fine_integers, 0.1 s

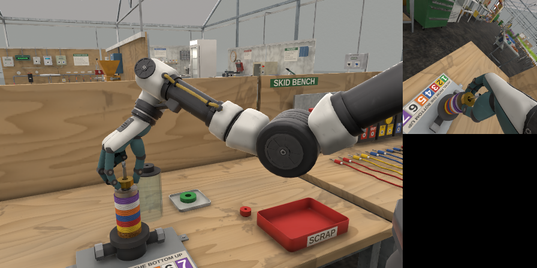R 616 -212 169, 0 -1 -100, 55 83 -1, 26, tips 16 27 124, 24 68 125, 7 69 125, -10 43 56, -22 42 51. Base. Camera 227 232 413, 41 -88 -24, -91 -41 -1
61635,-21185,16903,9098,30066,-122,2642,1613,2716,12404,2411,6797,12511,662,6918,12485,-1013,4304,5578,-2201,4175,5102,0,0,0

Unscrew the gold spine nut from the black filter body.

61777,-21276,17005,4282,31116,30,1215,1513,3316,12204,2411,6497,12411,662,6618,12385,-1025,4345,5573,-2131,4092,5163,14,-6,-1
